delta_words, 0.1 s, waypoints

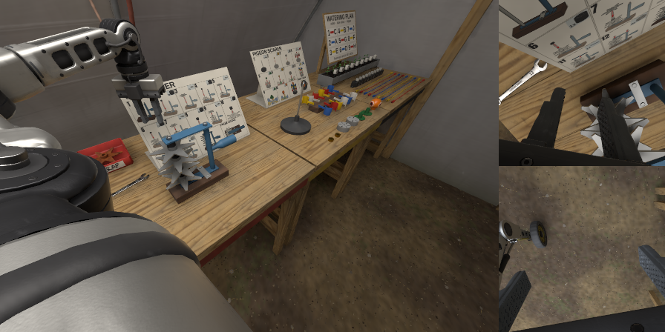R 489 209 -368, 0 100 0, 74 0 -68, 110. L -293 283 516, 0 100 0, 100 0 -2, 34. Base. Head 42 43. Camera 1299, 0 68 73, 100 0 0

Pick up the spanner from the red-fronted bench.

R right 0 L left 28 down 29 near 21 ccw 26 B501500500 E500500
